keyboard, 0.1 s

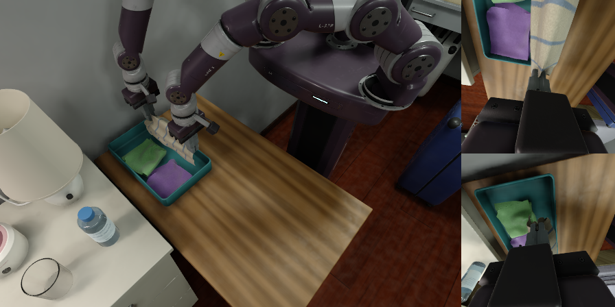R -278 646 645, 1 100 1, 68 -1 73, 4. L -126 645 509, 1 100 0, 68 -1 74, 3. Base. Camera 790, -2 80 60, 100 2 0

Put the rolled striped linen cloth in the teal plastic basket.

R> a1 f11 w3 x1 L> a1 f11 w3 x1
